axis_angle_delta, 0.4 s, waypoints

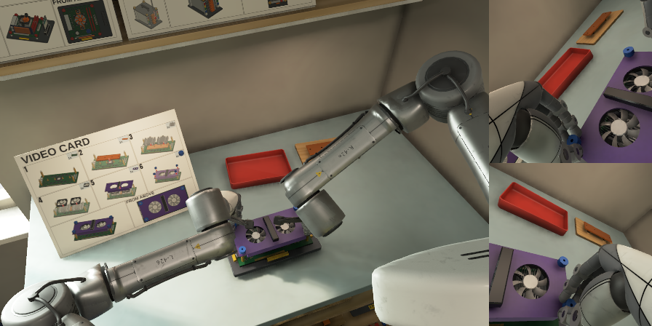R 529 -84 904, -1 0 -100, 88 -47 0, 6, tips 17 41 134, 25 61 133, 6 65 135, -11 46 60. L 600 100 905, -2 0 -100, -88 48 1, 7, tips 17 -41 133, 26 -64 134, 7 -64 134, -11 -46 60. Base. Camera 33 224 1734, 67 -19 -72, -31 -95 -3

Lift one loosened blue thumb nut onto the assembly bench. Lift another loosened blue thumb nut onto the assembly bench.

right position: 0.0 -0.4 0.0; rotation: 0.01 0.00 1.00 55.0; gripper: 0.0; thumb: 0.1 2.5 -1.1; index: -0.1 -0.7 -0.3; middle: 0.0 -1.3 -0.6; ring: 0.0 0.0 0.0
left position: 0.1 -0.4 0.0; rotation: 0.02 -0.01 1.00 55.7; gripper: 0.0; thumb: 0.1 -2.1 -1.0; index: -0.2 1.1 -0.4; middle: -0.1 1.2 -0.6; ring: 0.0 0.1 0.1
base: 0.0 0.0 0.0
